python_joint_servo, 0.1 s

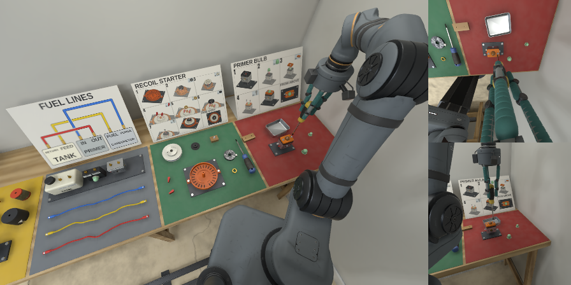R joints 7 -11 18 89 -25 87 -101, 569 3 259, -1 0 -100, 98 -18 -1, 32. Torso joints 831. Camera 6 192 771, 51 18 -84, 33 -94 0
arm.servo_j([0.129, -0.195, 0.317, 1.556, -0.444, 1.517, -1.762])
arm.gripper.move(0.032)
torso.move(0.831)

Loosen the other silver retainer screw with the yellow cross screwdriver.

arm.servo_j([0.062, -0.110, 0.305, 1.575, -0.446, 1.508, -1.285])
arm.gripper.move(0.015)
